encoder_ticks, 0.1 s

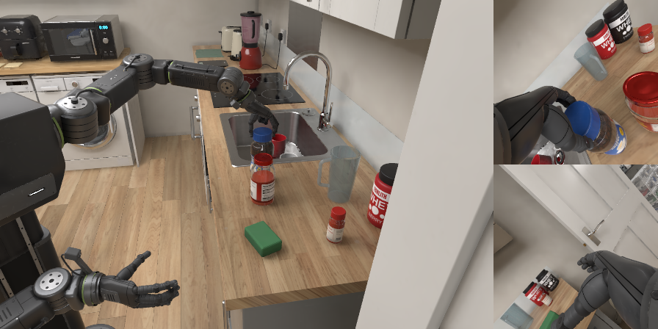R joints 37 26 -80 115 136 43 -7, 438 121 130, 22 98 1, 98 -22 0, 81, tips 13 -16 101, 18 94 101, 3 95 103, -11 95 100, -24 93 82. L joints 73 116 -78 95 81 -51 27, 316 686 186, 1 1 -100, -76 -66 -1, 57, tips 13 -6 105, 20 -76 106, 5 -76 105, -8 -36 47, -18 -35 43. Torso joints 791. Camera 875 -180 680, -50 70 -51, 81 58 0
2471,2343,1133,3362,3596,2537,1970,81,13,-16,101,18,94,101,3,95,103,-11,95,100,-24,93,82,2874,3367,1166,3129,2967,1465,2353,57,13,-6,105,20,-76,106,5,-76,105,-8,-36,47,-18,-35,43,791

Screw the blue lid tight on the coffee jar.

2490,2235,1116,3275,3612,2538,1947,81,13,-15,101,17,93,102,3,94,103,-11,96,100,-24,94,82,2885,3439,1164,3261,2941,1444,2426,43,15,-42,96,18,-55,104,5,-56,102,-9,-35,47,-18,-34,44,791
